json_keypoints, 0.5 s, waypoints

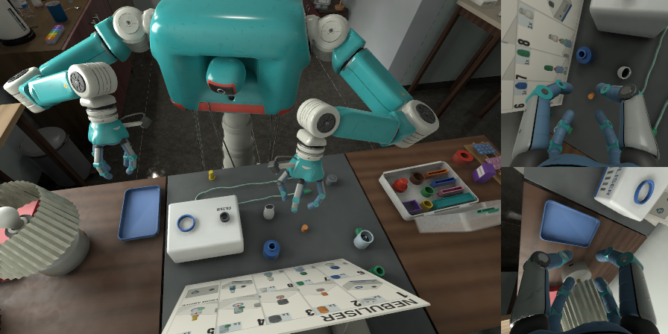R 415 -249 189, 42 4 -90, 90 -16 41, 50, tips 0 -32 123, 31 0 123, 0 32 123, -31 0 123. L 447 210 148, 42 -7 -90, -30 -95 -7, 49, tips 0 31 123, 32 0 123, 0 -32 123, -32 0 123. Base. Camera 768 115 696, -60 -5 -80, -8 100 0
{"right": {"points": [364.1, -252.9, 297.2, 383.7, -243.1, 174.2, 446.3, -254.1, 203.1], "thumb": [0.0, -31.6, 123.0], "index": [31.0, 0.0, 122.7], "middle": [0.0, 31.7, 123.2], "ring": [-31.0, 0.0, 122.7]}, "left": {"points": [396.3, 217.6, 256.7, 436.8, 176.6, 145.8, 457.3, 242.7, 150.6], "thumb": [0.0, 31.2, 122.8], "index": [31.6, 0.0, 123.1], "middle": [0.0, -31.6, 123.1], "ring": [-31.6, 0.0, 123.1]}, "base": [0.0, 0.0, 0.000]}

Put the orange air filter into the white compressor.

{"right": {"points": [361.8, -251.2, 298.6, 381.8, -241.4, 175.6, 444.3, -252.5, 204.7], "thumb": [0.0, -32.0, 123.6], "index": [31.3, 0.0, 122.8], "middle": [0.0, 31.6, 122.8], "ring": [-31.3, 0.0, 122.8]}, "left": {"points": [368.2, 252.1, 213.4, 410.2, 214.8, 101.8, 429.1, 281.6, 108.4], "thumb": [0.0, 31.6, 122.6], "index": [32.2, 0.0, 122.8], "middle": [0.0, -32.2, 122.8], "ring": [-32.2, 0.0, 122.8]}, "base": [-2.7, -0.2, 0.003]}
